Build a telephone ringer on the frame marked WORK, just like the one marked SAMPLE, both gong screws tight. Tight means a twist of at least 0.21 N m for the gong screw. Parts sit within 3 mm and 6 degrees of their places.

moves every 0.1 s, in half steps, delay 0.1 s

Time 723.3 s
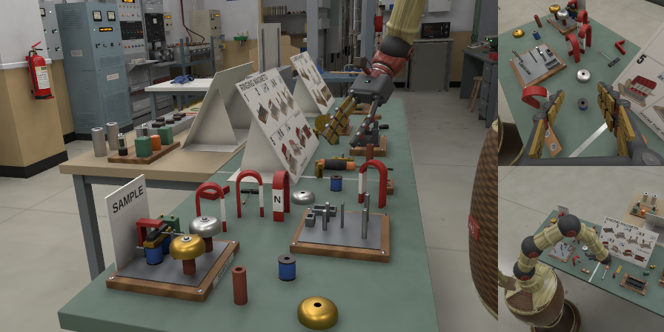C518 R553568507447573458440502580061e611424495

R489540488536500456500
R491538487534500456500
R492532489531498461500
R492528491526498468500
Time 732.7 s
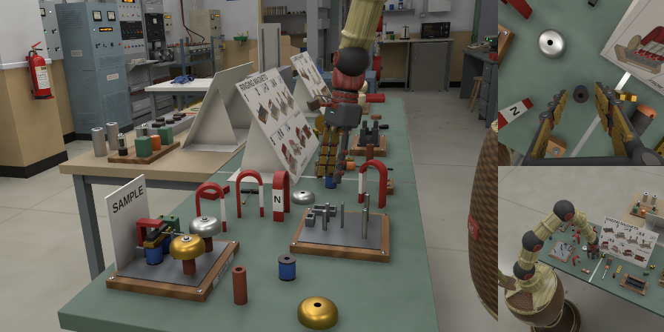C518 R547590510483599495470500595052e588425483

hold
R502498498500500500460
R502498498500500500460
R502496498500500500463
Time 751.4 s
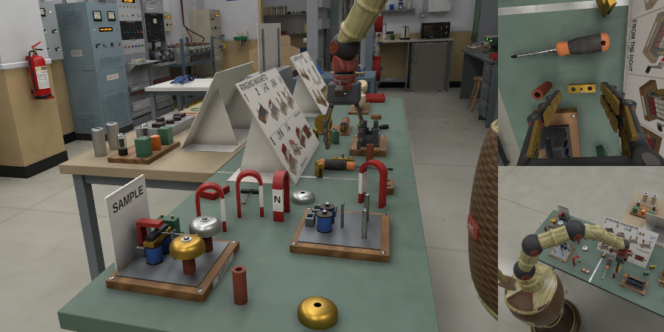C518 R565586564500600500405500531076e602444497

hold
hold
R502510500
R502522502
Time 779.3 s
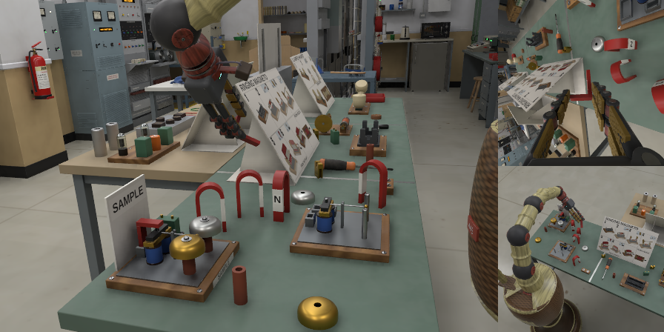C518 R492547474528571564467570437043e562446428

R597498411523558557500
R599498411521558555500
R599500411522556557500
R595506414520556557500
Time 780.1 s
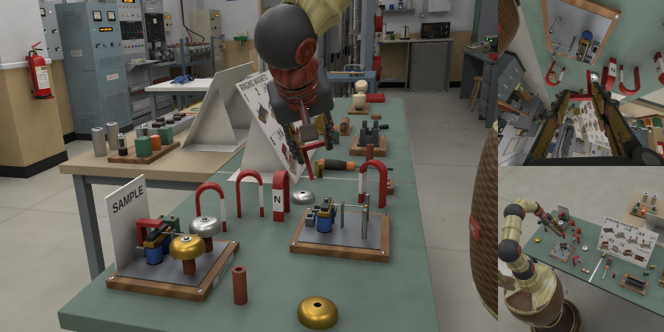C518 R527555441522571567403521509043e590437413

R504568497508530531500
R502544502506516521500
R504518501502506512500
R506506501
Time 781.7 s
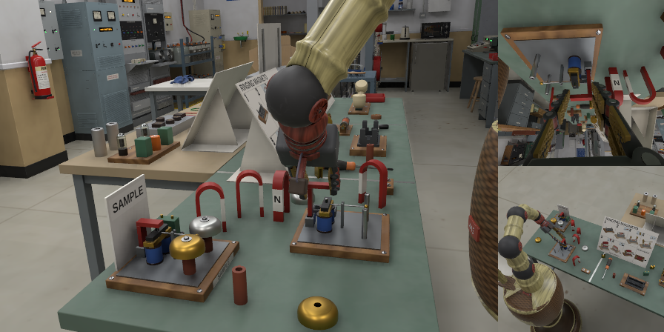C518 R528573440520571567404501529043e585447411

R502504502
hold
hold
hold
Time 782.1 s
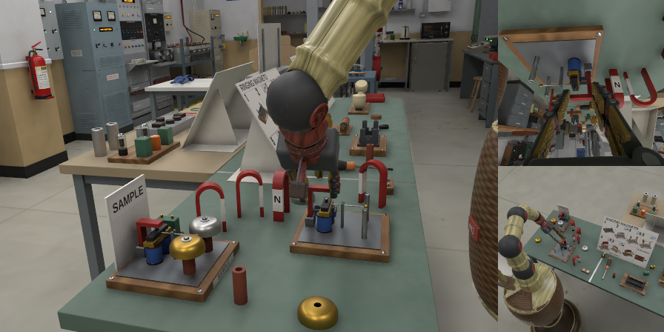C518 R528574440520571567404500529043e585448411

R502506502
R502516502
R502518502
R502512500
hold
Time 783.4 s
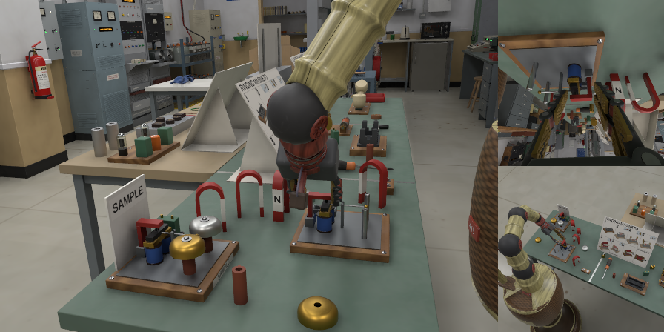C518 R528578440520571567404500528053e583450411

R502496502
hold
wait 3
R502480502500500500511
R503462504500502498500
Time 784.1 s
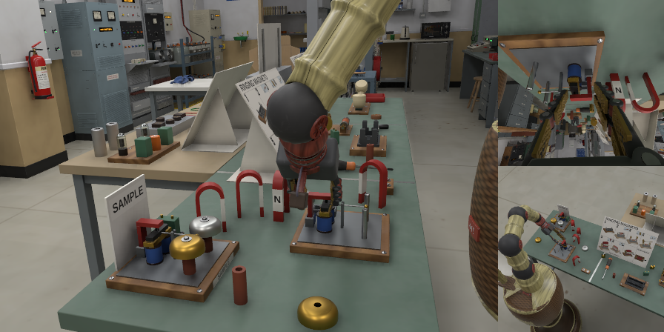C518 R528578440520571567404500528051e582450411

R507438513496510491500
R514430532490522480500
R522438571484534471500
R529460606481540467500
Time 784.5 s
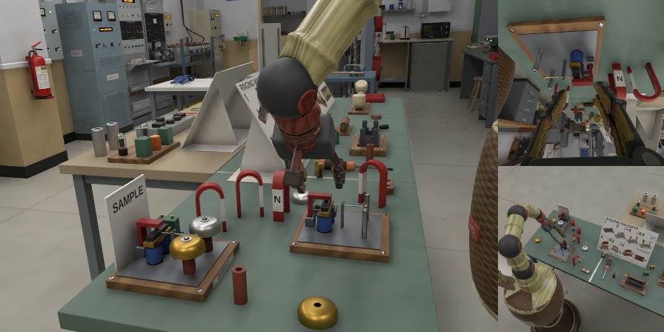C518 R530568443529572564406507534061e583444413

R536480628477544468500
R538490631476548472500
R540496631474550481500
R539498627473550487500
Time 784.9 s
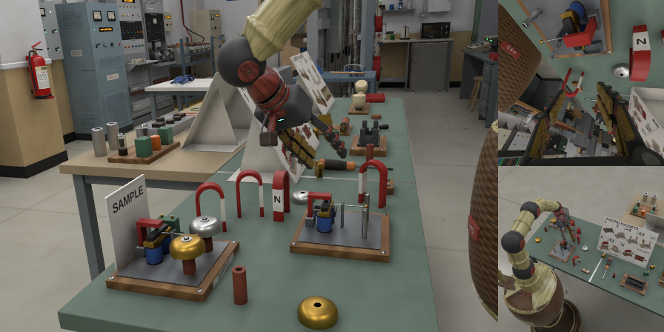C518 R534563462556571543421530554062e574445431

R537496625472550493500
R537496625473552497500
R536498628474552503500
R534498628475552507500
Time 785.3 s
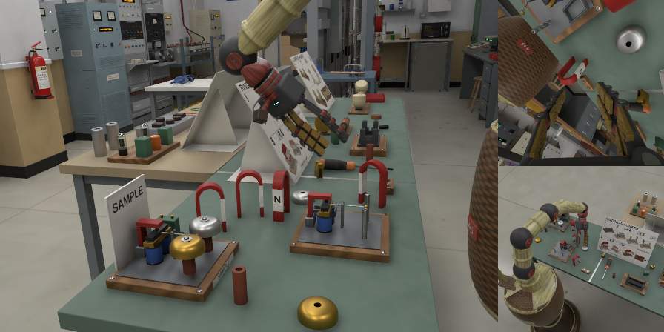C518 R542563490571570500450550571062e571451456

R534498628476550513500
R533498626479550516500
R535496626482548522500
R533496626487546527500
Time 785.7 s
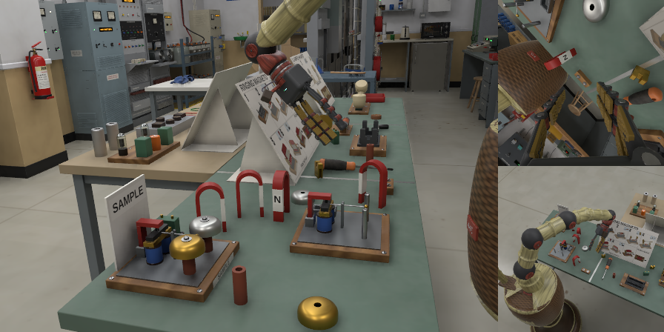C518 R548563513562572467471559575062e576459482

R531496626492542532500
R531498626496540533500
R531498626501536536500
R529498627505534538500
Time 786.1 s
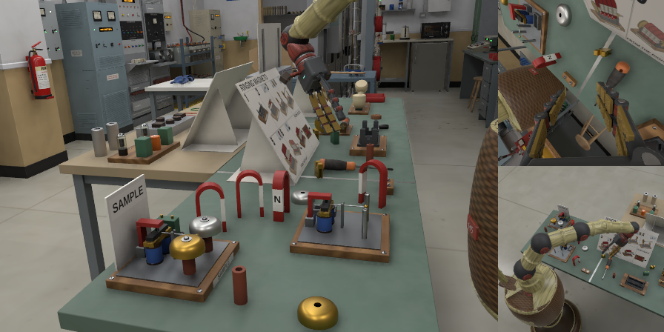C518 R555563542529577443484562577062e589465502

R527496627510530539500
R528498629514528540500
R528498629520524541500
R530498629525522542500
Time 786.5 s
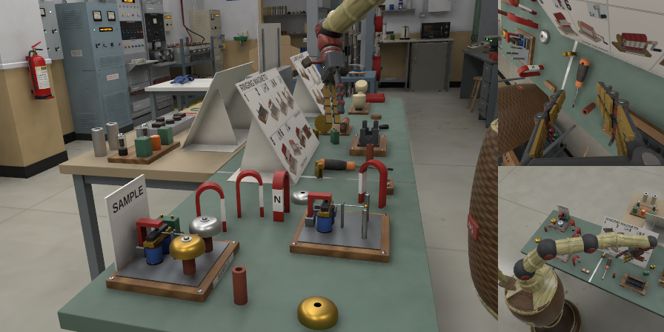C518 R561563569495583444486555582062e603471516

R528496629531520541500
R528498631533518540500
R528508629534514538500
R526522621536512536500
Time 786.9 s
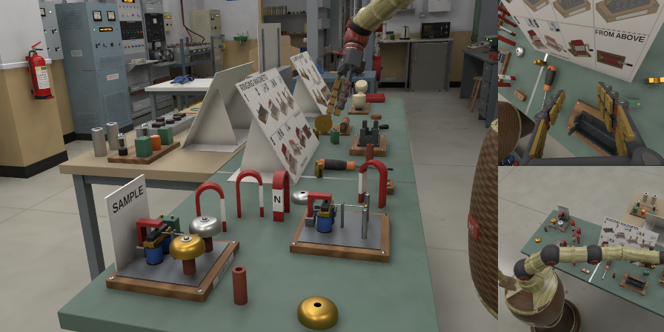C518 R567563596465585462485535592062e617476523

R518546588535510532500
R506562550534508528500
R499560515528506519500
R496540501521504512500
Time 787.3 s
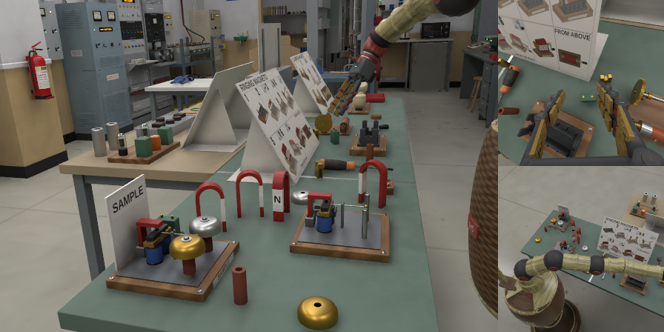C518 R571572615444581483486511598062e626485527

R495518495513502506500
R497506496507500503500
hold
hold
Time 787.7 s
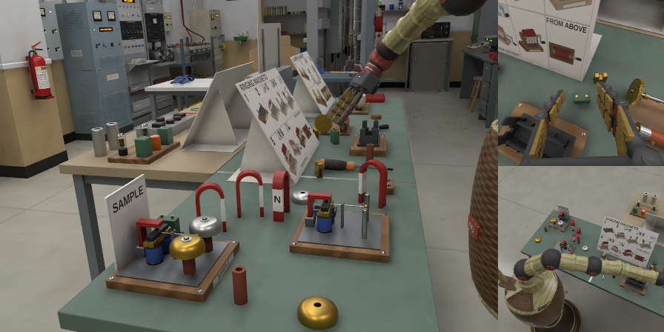C518 R571578616439579492487500599062e627485524

hold
hold
hold
R501496496
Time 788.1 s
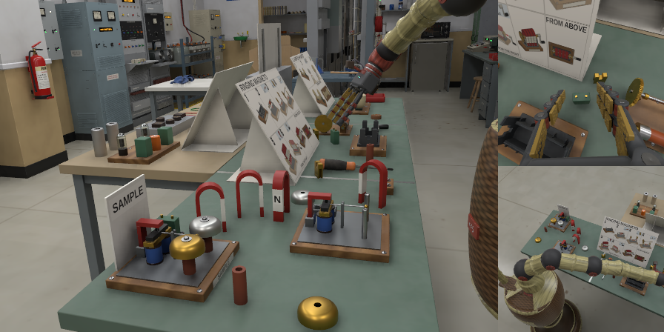C518 R571578616439579492487500599062e627485524

R498496492
hold
R498494492
hold
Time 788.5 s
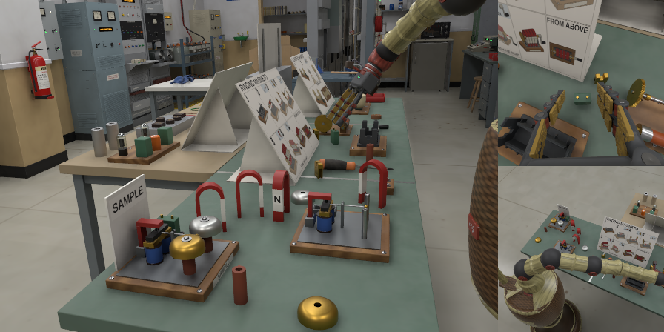C518 R570578615439579492487500599062e627484524

hold
hold
R502510498
R500526500
R500540500
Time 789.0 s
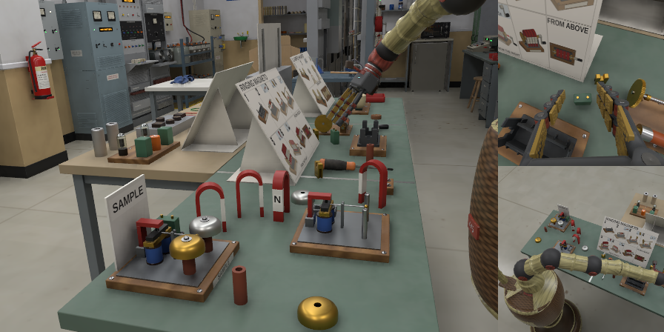C518 R570578615439579492487500599062e627485524

R500540500
R502532498
R501520496
R503508495
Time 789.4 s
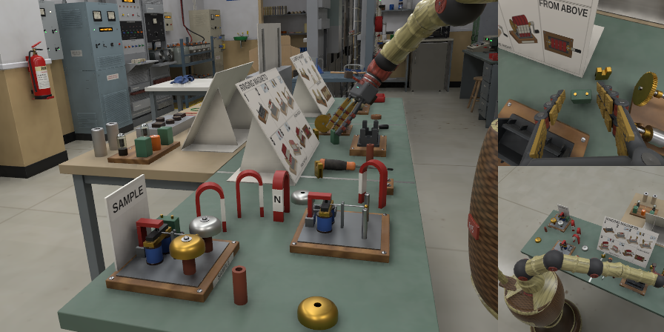C518 R570586616439579491487501599062e627491525

hold
hold
hold
hold
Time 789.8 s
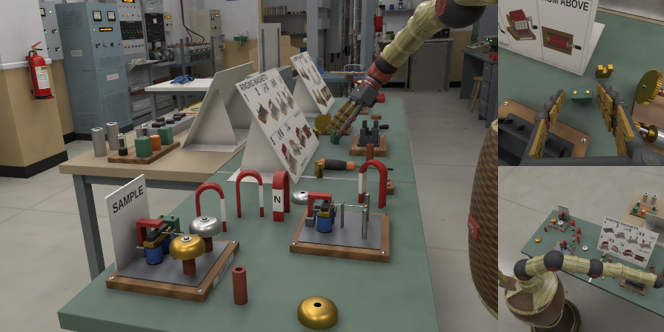C518 R570589616439579492487500599062e627492525

hold
R502494498500502500460
R502494498500502500460
R501494496500500500460
R501496496
R501496496500500502460
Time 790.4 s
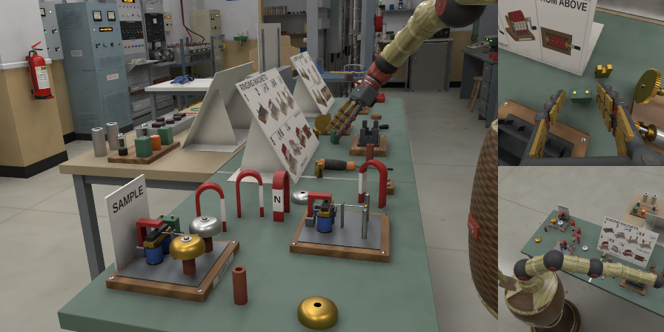C518 R570589616439579492488501599060e627492525

R502496498500500502460
R502496498500500500460
R502496498502500500490
R501496496502500500490
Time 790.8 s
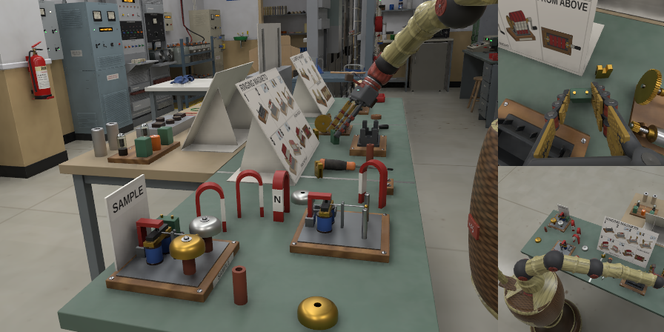C518 R570589616439579492488501599040e627492525

R501496496500500500490
R501496496
hold
hold
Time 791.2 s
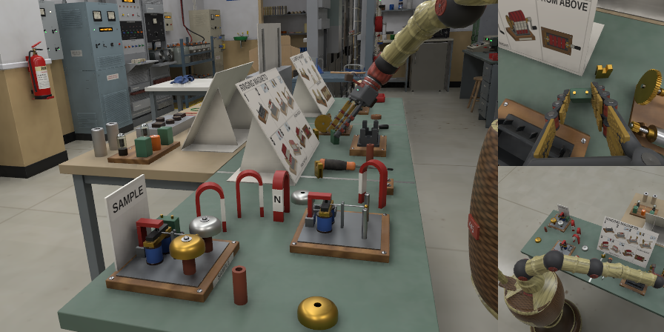C518 R570589616439579492488501599039e627492525

hold
hold
R501484496
R501470496
R501450496502496500500
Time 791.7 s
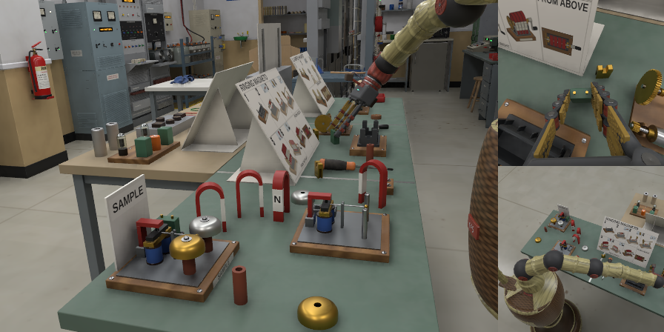C518 R570588615439579492488501599039e627491525

R502438487502490498500
R493436456501484496500
R484444420501480496500
R475462387503476495500
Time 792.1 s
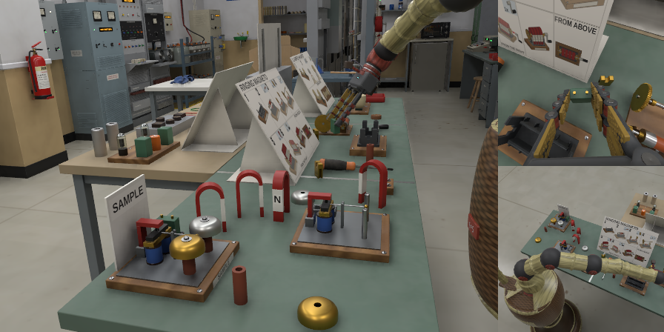C518 R569577611441580489481499598039e626482523

R474476371501472494500
R471490363499470494500
R471496365499470494500
R473498365499472496500
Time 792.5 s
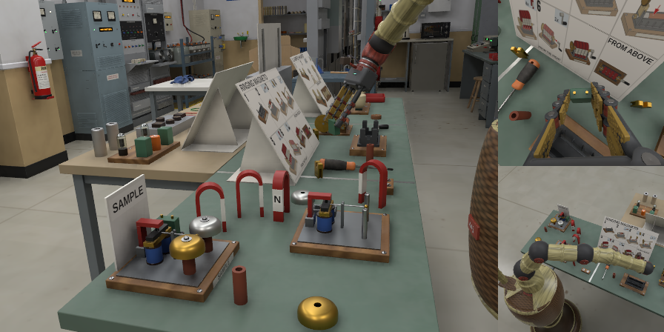C518 R563573586447582481463498593039e622465512

R473496363499472496500
R473496363497472496500e475466448
R470496361497470496500e473472446
R471498363498470498500e477478447
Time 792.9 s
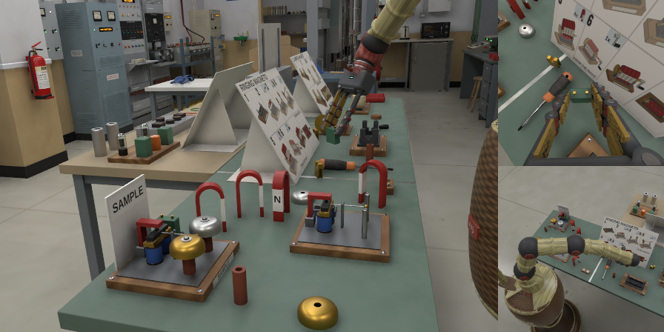C518 R558573563453584473449499586039e617454499

R471496363498470500500
R473498365496472501500
R473496365496472499500
R471496365496472499500
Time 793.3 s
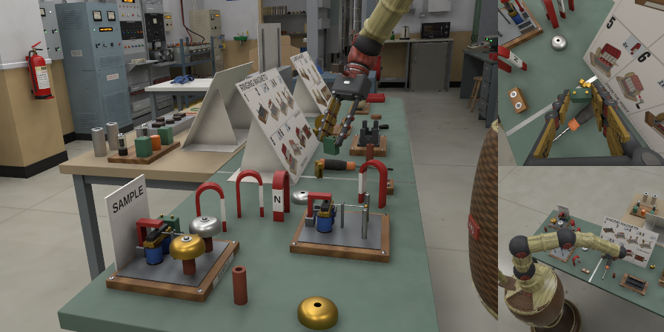C518 R551574532461584463431500573039e613448487

R471496363496470501500
R471496363496470503500
R473496363495472503500e476490450
R473496363494472501500e476494450
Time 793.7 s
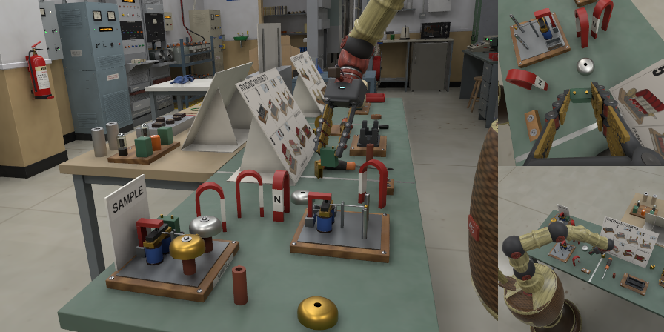C518 R545574506469583455418501558039e609442476

R473498363494472501500e474496450
R471496365495472503500e473494454
R472498367493474504500e471498457
R476500380493476504500e475504464
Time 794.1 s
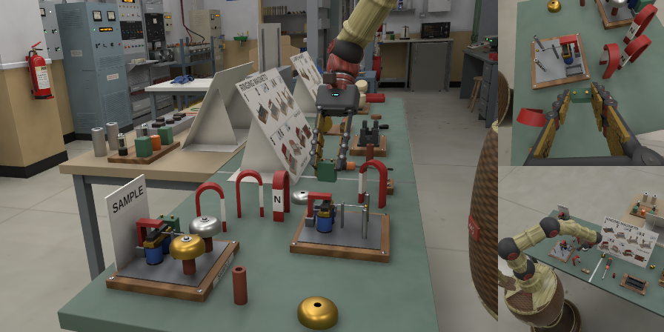C518 R539574479478582447409502541039e605440465

R480506400493480504500
R487512435495486503500
R493518467496492503500
R498514488
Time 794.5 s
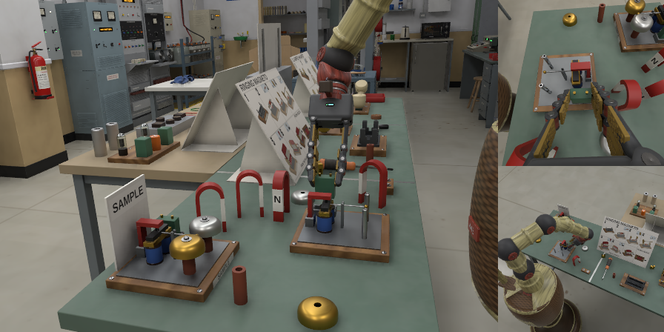C518 R535576462483580442404501529039e600441459

hold
R502498500
hold
hold
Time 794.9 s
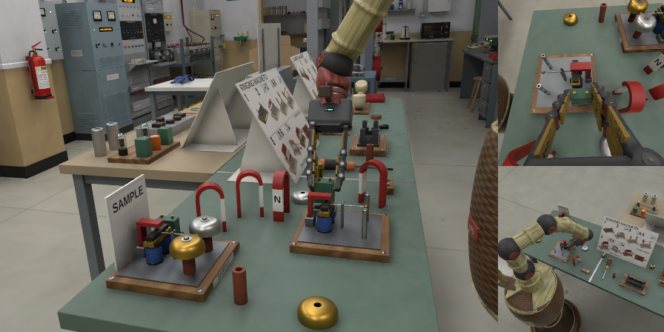C518 R535578461483579441404501529039e599442459

hold
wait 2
R502496500
R502498502
hold
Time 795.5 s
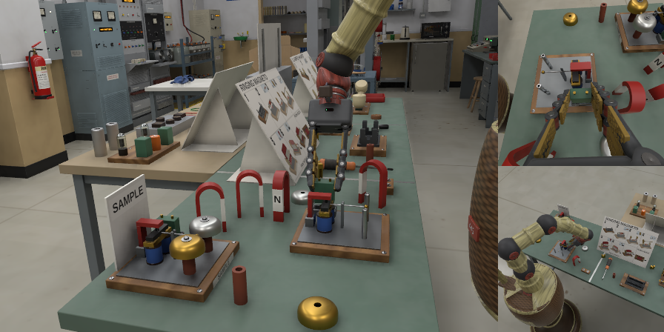C518 R535578461483579441404501529039e599442459

hold
hold
R503502495498500502500
R502508491
R501512494
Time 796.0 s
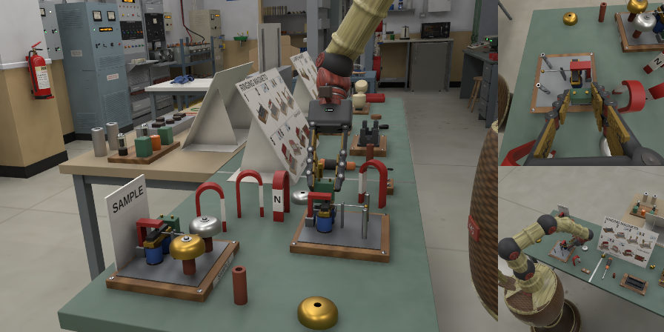C518 R535578462483579441404501529039e599443460

R500510498
R502510500
R502508498
R502508498
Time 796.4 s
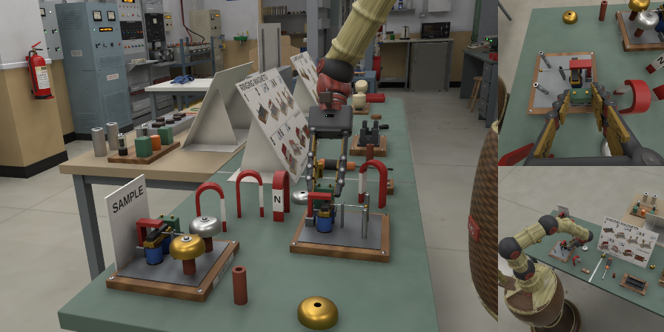C518 R535581461483578441404500528039e598444461

R502508500
R502508500
R502506500
hold
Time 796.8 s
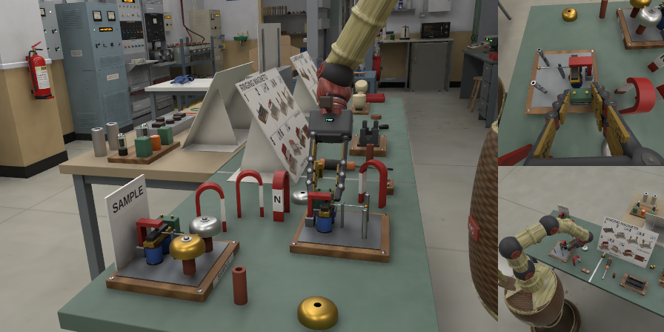C518 R535583461483579441404500529039e597446461

hold
hold
R502498498500500500510
R502498498500500500508
hold
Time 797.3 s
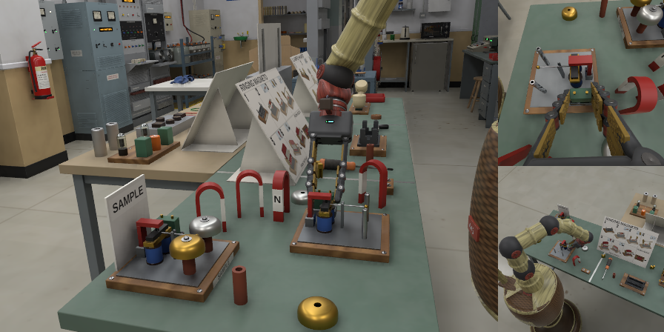C518 R535584461483579441404500529039e597446461

hold
hold
hold
hold
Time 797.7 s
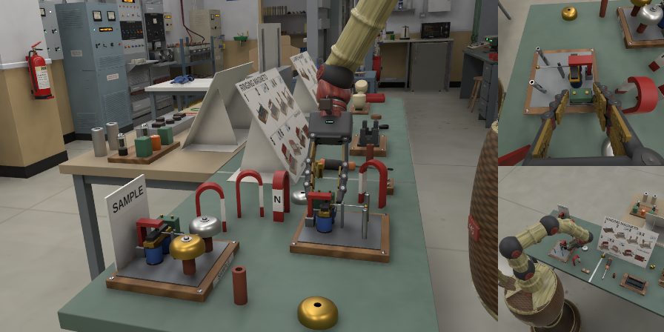C518 R535584461483579441404500529047e597446461

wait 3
R502486500
R502472500
R502450498498502500500
R496438489498504500500
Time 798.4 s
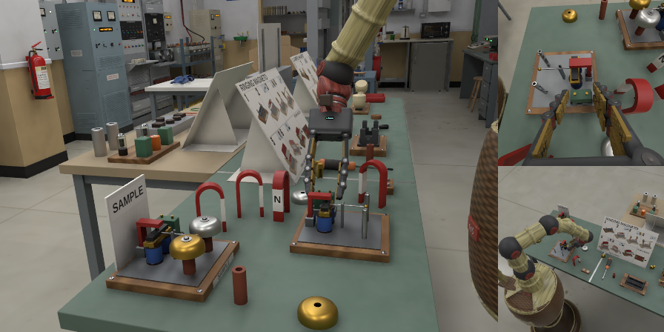C518 R535581461482578441404500529047e597445461

R478438462496506503500
R459448429495508503500e504478458
R444466405493510504500e493490454
R438480394493512504500e487500458
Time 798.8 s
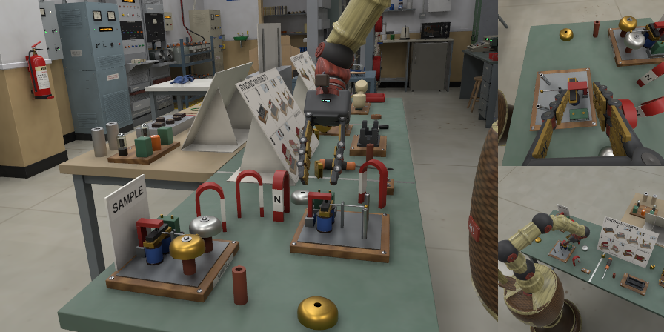C518 R529570452478577440406500533047e601438455

R435492390491512504500
R435496389491512504500
R435496390491512506500
R435496390491512506500
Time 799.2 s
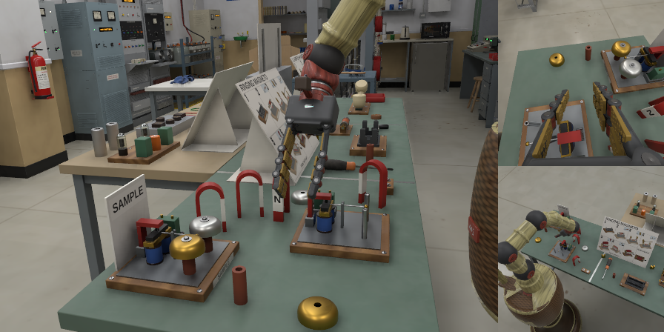C518 R516569430472573438409500541047e598438446

R438496392491512506500
R436496392491512506500
R436498392491512506500
R439504398491512506500
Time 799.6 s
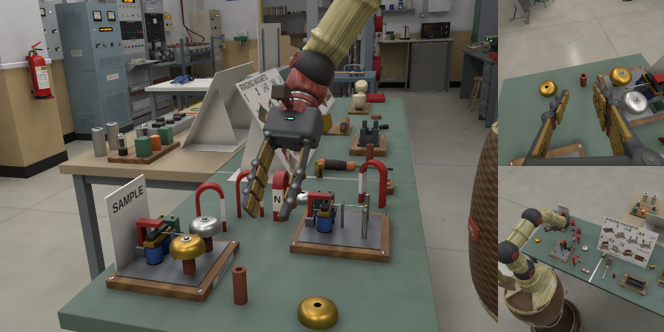C518 R502569409466569437412500547047e593440438

R450516414491510504500
R463526438493508504500
R481530467495506503500
R494528489
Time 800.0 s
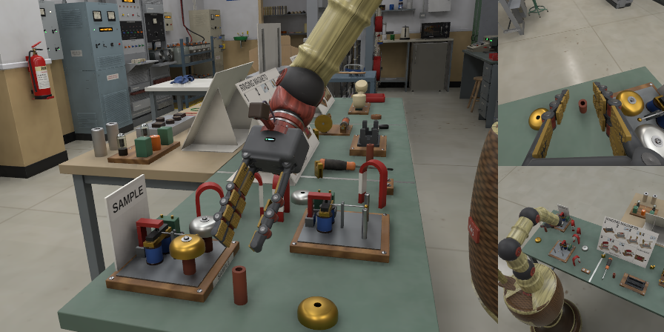C518 R493573392461566435415501552047e587445431

R502516502496504503500
R503506504498502502500
hold
hold
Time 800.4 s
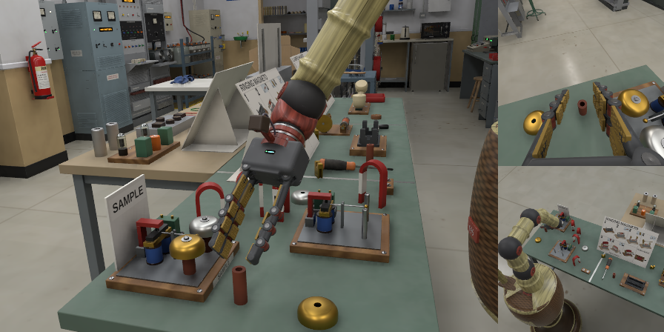C518 R492576392459564435416501554047e585449431

hold
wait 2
R505498503
hold
hold
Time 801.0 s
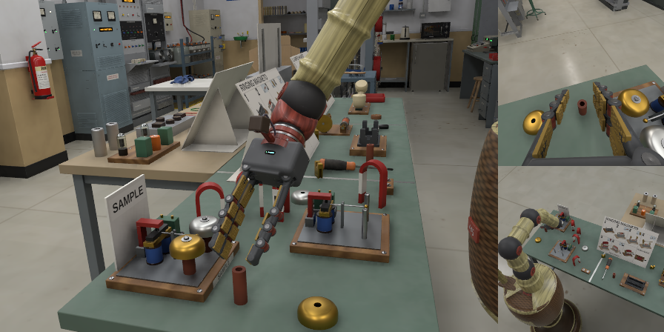C518 R493577392459564435416500554047e585449431

hold
R503506504500500500496
R503520504
R503534505e470522504
R501538504
